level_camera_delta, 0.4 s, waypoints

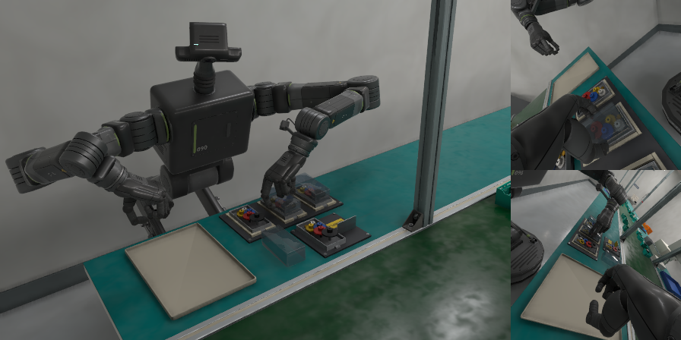R -264 541 898, 0 100 0, 92 0 38, 7, tips 18 31 107, 18 63 108, 6 43 74, -10 40 66, -21 39 60. L 25 625 1118, 1 100 -1, 84 0 54, 46, tips 15 -14 124, 24 -75 125, 6 -75 124, -10 -43 56, -22 -42 51. Base. Camera 661, -3 43 90, 100 7 0

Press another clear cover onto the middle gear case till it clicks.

R500498501500500500501t500500500i500499500m500500500r500500500l500500500 L501489501501501501485t503462489i498518495m499517495r500500500l501500500 B500500500
